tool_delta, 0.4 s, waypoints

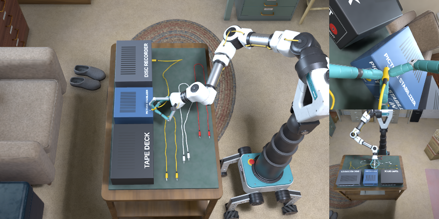R -34 1682 972, -79 61 -1, -32 -40 86, 9, tips 0 -9 165, 13 7 166, -7 4 165. Base. Camera 1785, 2 86 50, 100 -2 0

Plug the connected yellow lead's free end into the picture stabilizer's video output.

R461480475488522501491t500505498i493496497m508496496 B500500500
